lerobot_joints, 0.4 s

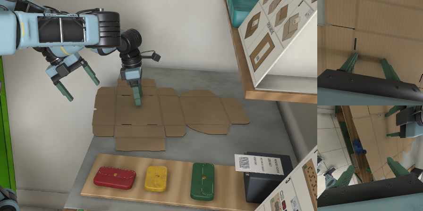R joints 104 -12 -110 105 57 -101 52, 353 73 81, 54 -20 -82, 77 -29 57, 96. L joints 76 22 -68 83 51 -84 33, 555 99 17, 18 -7 -98, -36 -93 0, 70. Torso joints 455. Base. Camera 78 -1292 694, 33 84 -43, 94 -35 4
{"right_j1.pos": 104.0, "right_j2.pos": -12.5, "right_j3.pos": -110.4, "right_j4.pos": 104.7, "right_j5.pos": 56.9, "right_j6.pos": -101.2, "right_j7.pos": 51.7, "right_grip.pos": 87, "left_j1.pos": 76.0, "left_j2.pos": 21.6, "left_j3.pos": -67.6, "left_j4.pos": 83.1, "left_j5.pos": 51.2, "left_j6.pos": -83.8, "left_j7.pos": 33.1, "left_grip.pos": 64, "t1.pos": 454.7, "forward.pos": 0.0, "left.pos": 0.0, "turn_left.pos": 0.0}

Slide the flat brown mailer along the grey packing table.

{"right_j1.pos": 104.1, "right_j2.pos": -12.5, "right_j3.pos": -110.4, "right_j4.pos": 104.6, "right_j5.pos": 56.9, "right_j6.pos": -101.2, "right_j7.pos": 51.6, "right_grip.pos": 87, "left_j1.pos": 74.0, "left_j2.pos": 24.6, "left_j3.pos": -67.5, "left_j4.pos": 88.1, "left_j5.pos": 51.2, "left_j6.pos": -84.6, "left_j7.pos": 34.9, "left_grip.pos": 64, "t1.pos": 454.3, "forward.pos": 0.0, "left.pos": 0.0, "turn_left.pos": 0.0}
